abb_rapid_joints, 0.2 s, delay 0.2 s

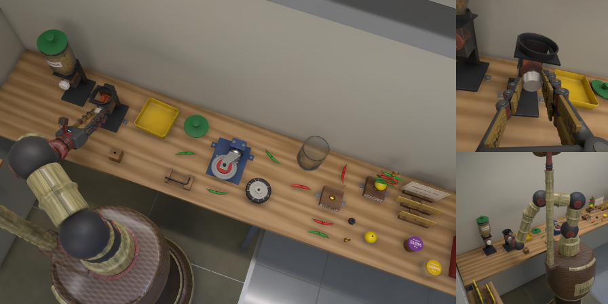R joints -62 -9 82 86 -105 59 -39, 461 322 138, 91 -4 -41, 8 -96 28, 36. Torso joints 270. Base. Camera -45 -354 1604, 37 10 -92, 41 -91 6
MoveAbsJ [-62.1,-9.0,82.3,86.4,-105.3,58.8,-39.0], vmax, fine, tool0;
g_MoveTo 35.9;
Set_torso [270.1];
Set_base [0.0,0.0,0.0];

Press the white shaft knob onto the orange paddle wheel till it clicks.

MoveAbsJ [-62.6,-9.1,82.3,86.6,-104.9,58.9,-38.9], vmax, fine, tool0;
g_MoveTo 47.4;
Set_base [-0.4,0.0,0.1];
